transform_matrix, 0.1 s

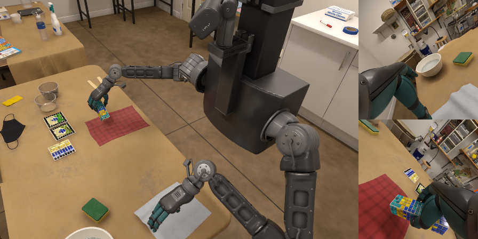R 327 -684 100, 8 -15 -98, 99 12 6, 38, tips 16 21 125, 21 74 125, 4 73 125, -13 73 121. L 412 84 162, 26 0 -97, -97 0 -26, 96, tips 15 12 123, 21 -106 124, 4 -106 125, -13 -107 122. Base. Camera 670 470 1019, -46 -59 -66, -81 59 4
right matrix: -0.112 0.990 0.081 0.327 0.980 0.123 -0.153 -0.684 -0.162 0.062 -0.985 0.100; gripper: 0.038; thumb: 0.016 0.021 0.125; index: 0.021 0.074 0.125; middle: 0.004 0.073 0.125; ring: -0.013 0.073 0.121
left matrix: 0.004 -0.966 0.259 0.412 -1.000 -0.004 -0.001 0.084 0.002 -0.259 -0.966 0.162; gripper: 0.096; thumb: 0.015 0.012 0.123; index: 0.021 -0.106 0.124; middle: 0.004 -0.106 0.125; ring: -0.013 -0.107 0.122
base: 0.000 0.000 0.000

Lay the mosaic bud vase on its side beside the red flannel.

right matrix: -0.088 0.994 0.057 0.356 0.996 0.088 0.001 -0.664 -0.004 0.057 -0.998 0.099; gripper: 0.023; thumb: 0.015 0.043 0.119; index: 0.021 0.061 0.123; middle: 0.004 0.067 0.123; ring: -0.012 0.070 0.121
left matrix: 0.003 -0.966 0.259 0.412 -1.000 -0.004 -0.002 0.084 0.003 -0.259 -0.966 0.162
